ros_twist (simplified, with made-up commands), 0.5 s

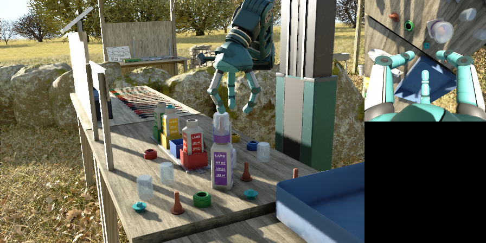R 390 338 1052, 0 -1 -100, -99 -11 0, 53, tips 0 -35 152, 30 17 152, -30 17 152. Base. Camera 813 1099 1250, -33 -91 -26, -93 36 -5

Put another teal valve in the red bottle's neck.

twist: {linear: {x: -0.039, y: 0.078, z: -0.204}, angular: {x: 0.01, y: 0.01, z: 0.41}}
gripper: {position: 0.053}
thumb: {thumb_x: 0.000, thumb_y: 0.000, thumb_z: 0.000}
index: {index_x: 0.000, index_y: 0.000, index_z: 0.000}
middle: {middle_x: 0.000, middle_y: 0.000, middle_z: 0.000}
cmd_vel: {linear: {x: 0.000, y: 0.000}, angular: {z: 0.000}}
